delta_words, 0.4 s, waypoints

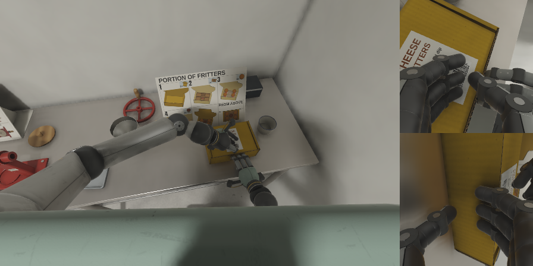R 171 745 288, -22 50 84, -13 -87 48, 22, tips 0 -21 145, 23 19 147, 0 19 147, -23 19 147. L 147 676 344, 64 74 19, 46 -17 -87, 3, tips 0 11 145, 23 -10 146, 0 -9 146, -23 -10 147. Base. Camera 1615, 0 86 51, 100 0 0

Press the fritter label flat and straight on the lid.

R right 3 up 5 near 11 tipaway 0 open 3t500497500i500503500m500503500r500503500 L left 3 up 17 away 1 tipaway 0 open 5t500503500i500498500m500496500r500497500 B500500500
